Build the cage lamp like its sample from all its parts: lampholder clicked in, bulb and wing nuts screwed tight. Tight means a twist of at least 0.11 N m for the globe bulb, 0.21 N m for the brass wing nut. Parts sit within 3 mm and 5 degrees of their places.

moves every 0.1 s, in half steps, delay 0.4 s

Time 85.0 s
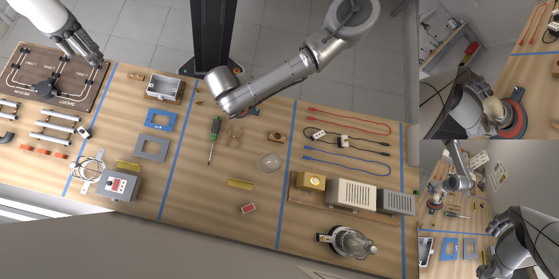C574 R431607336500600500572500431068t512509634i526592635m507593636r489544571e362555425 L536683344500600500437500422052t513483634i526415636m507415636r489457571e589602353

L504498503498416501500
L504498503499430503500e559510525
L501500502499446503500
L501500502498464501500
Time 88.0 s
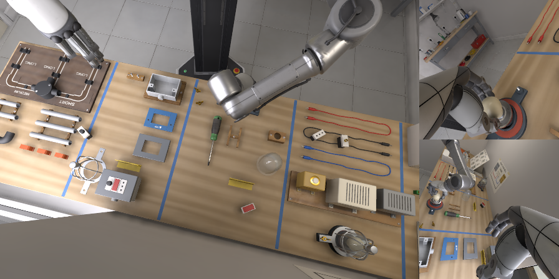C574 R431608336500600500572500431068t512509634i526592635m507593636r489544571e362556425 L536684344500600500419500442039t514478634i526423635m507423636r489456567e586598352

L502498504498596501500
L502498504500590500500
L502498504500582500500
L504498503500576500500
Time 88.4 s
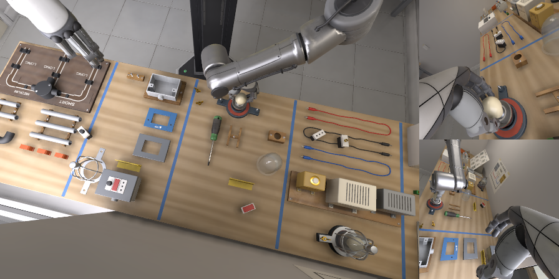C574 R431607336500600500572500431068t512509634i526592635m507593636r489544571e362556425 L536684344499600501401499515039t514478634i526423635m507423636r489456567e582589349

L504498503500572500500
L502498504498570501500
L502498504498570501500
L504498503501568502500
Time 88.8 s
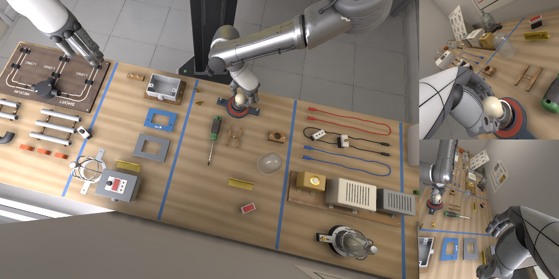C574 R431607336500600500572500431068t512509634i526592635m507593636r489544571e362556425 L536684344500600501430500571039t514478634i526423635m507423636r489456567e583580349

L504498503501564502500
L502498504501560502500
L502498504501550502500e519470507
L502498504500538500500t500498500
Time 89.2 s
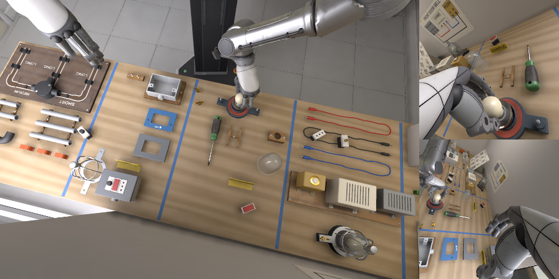C574 R431607336500600500572500431068t512509634i526592635m507593636r489544571e362556425 L536684344501600500476500597039t514478634i526423635m507423636r489456567e587572350

L504498503498520501500t500499500i500501500m500501500
Lt500501500i500499500m500499500
L504498503501500502500
Lt500501500i500499500m500499500
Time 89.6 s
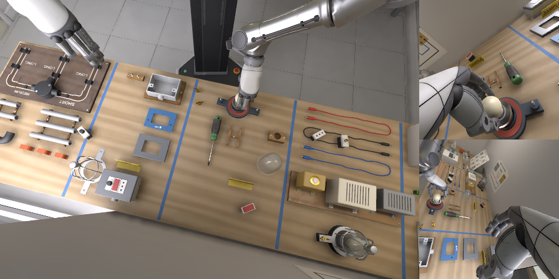C574 R431607336500600500572500431068t512509634i526592635m507593636r489544571e362556425 L536684344501600501514499599039t514478634i526422635m507423636r489456567e591566351

L501498502t500502500i500499500m500499500
Lt499503500i500497500m500497500
Lt499504500i500495500m500494500r500500501
Lr500501503
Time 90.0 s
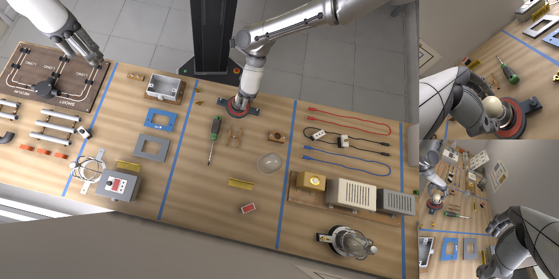C574 R431607336500600500572500431068t512509634i526592635m507593636r489544571e362556425 L537684344500600501516499599042t514479634i526421635m507421636r489456567e592565351

hold
Lr500500503
hold
Li499500500r500500501
hold
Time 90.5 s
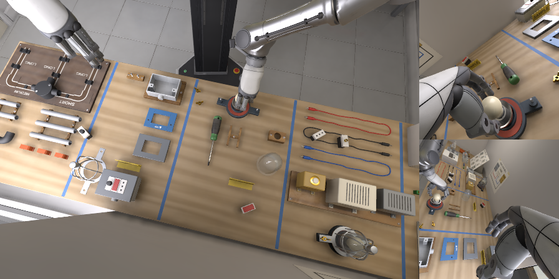C574 R431607336500600500572500431068t512509634i526592635m507593636r489544571e362556425 L536684344500600501516499599051t513483634i526416635m507415636r489456569e592565351

Lm500500499
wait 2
L503498501500486500500
L501498502500470500500
L501500502500452500500
L501500502500438500500
L501500502499422498500e464544490
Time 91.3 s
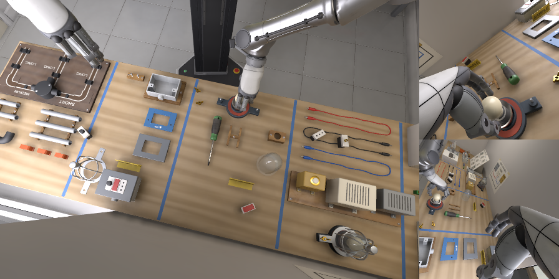C574 R431607336500600500572500431068t512509634i526592635m507593636r489544571e362556425 L536684344500600501515499599051t513483634i525416635m507415635r489457571e591566351

L503498501499408498500
L501500502500400500500
L502502504500398500500
L502500504499398498500
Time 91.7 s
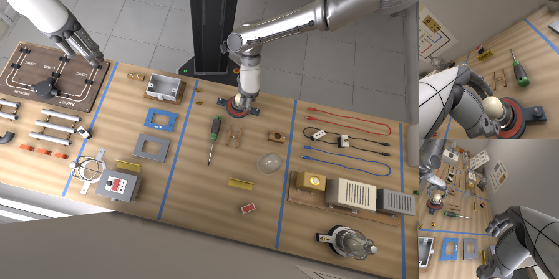C574 R431607336500600500572500431068t512509634i526592635m507593636r489544571e362555425 L536684344499600501475499597051t513483634i525416635m507415635r489457571e587573349

L501498502499398498500
L503500501500400500500
L504500503501400502500
L504500503500400500500e506526504
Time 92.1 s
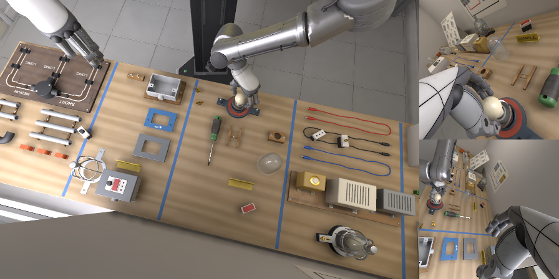C574 R431608336500600500572500431068t512509634i526592635m507593636r489544571e362555425 L536684344500600500415500553052t513483634i525416635m507415635r489457571e582585349

L503500501500398500500e505516502
L500498500500400500500
L503498501500400500500
L504500503501398502500
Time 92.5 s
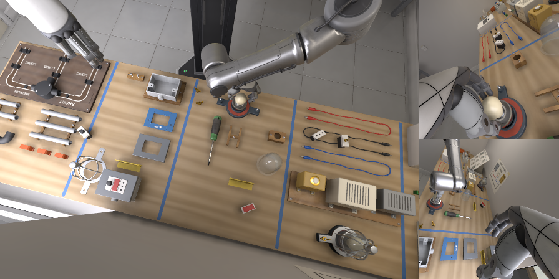C574 R431607336500600500572500431068t512509634i526592635m507593636r489544571e362555425 L536684344500600500402500478052t513483634i525416635m507415635r489457571e583595350

L505500502499398503500
L505500502498402501500
L503500501498404501500
L501500502498414501500
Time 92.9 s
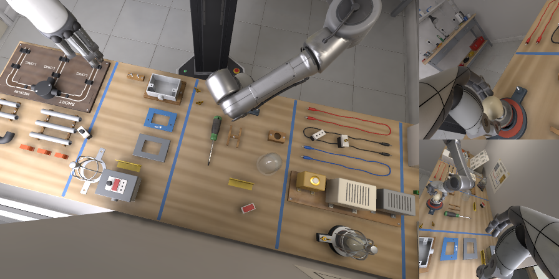C574 R430607336500600500572500431068t512509634i526592635m507593636r489544571e362556425 L536684344501600501445501416052t513483634i525416635m507415635r489457571e591601353

L504500503499430503500
L504500503499448503500
L501498502498464501500
L502500504498480501500
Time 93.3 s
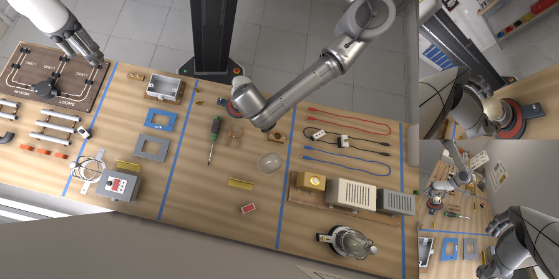C574 R431607336500600500572500431068t512509634i526592635m507593636r489544571e362556425 L536684344501600501516501401052t513483634i525416635m507415635r489457571e605606359

hold
L501498502
hold
Lt500498500i500501500m500501500
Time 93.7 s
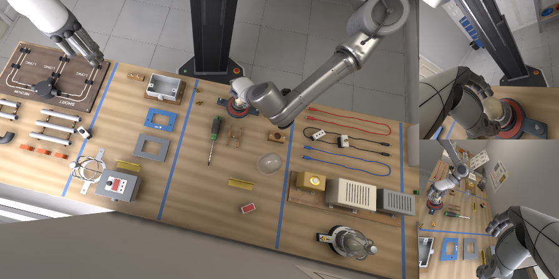C574 R431607336500600500572500431068t512509634i526592635m507593636r489544571e362556425 L536684344501600501550500414052t513483634i525416635m507415635r489457571e613608363

Lt501495500i500505500m500504500
hold
Lt501495500i500505500m500504500
Lt501496500i500505500m500504500
Lt500501500m500504500
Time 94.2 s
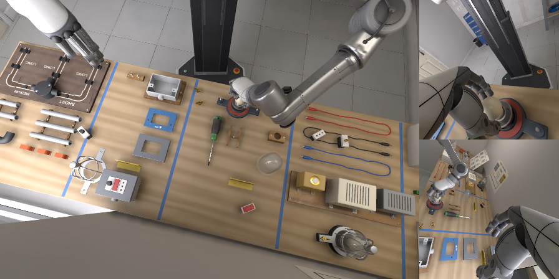C574 R431607336500600500572500431068t512509634i526592635m507593636r489544571e362556425 L536684344500600500551500414050t513483634i525416635m507416635r489457571e613608363

Li500499500m500504500
Lt500499500i500501500m500499500
Lt500495500i500502500m500501500r500500499
Lr500500498
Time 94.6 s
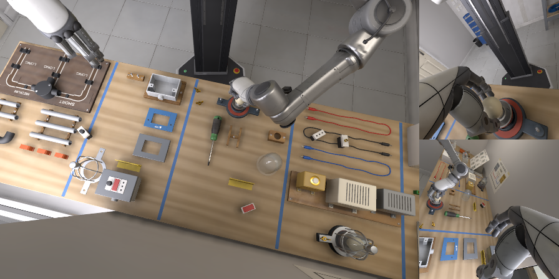C574 R431607336500600500572500431068t512509634i526592635m507593636r489544571e362556425 L536684344500600500551500414041t514480634i525422636m507422635r489457571e613608363

L503500501500502500500r500500497
L504500503500514500500i500503499
L502500504500530500500t500497499r500499498
L501498502500548500500t500497499
L501498502500564500500
L501498502500582500500
L502498504500596500500
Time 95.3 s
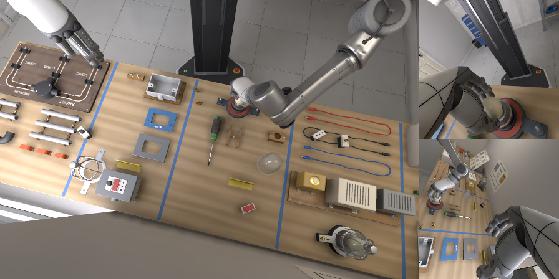C574 R431607336500600500572500431068t512509634i526592635m507593636r489544571e362556425 L536684344500600500544500410039t514478634i526423635m507422635r489457568e610608362

L501498502500602500500
L501498502499602498500
L502498504497604499500
L502498504500606500500
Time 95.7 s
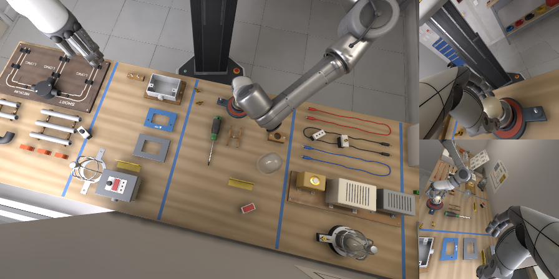C574 R431608336500600500572500431068t512509634i526592635m507593636r489544571e362556425 L536684344499600501493500400039t514478634i526423635m507422635r489456567e597604356

L501498502499604498500
L501498502499604498500
L502498504500604500500
L502498504500602500500
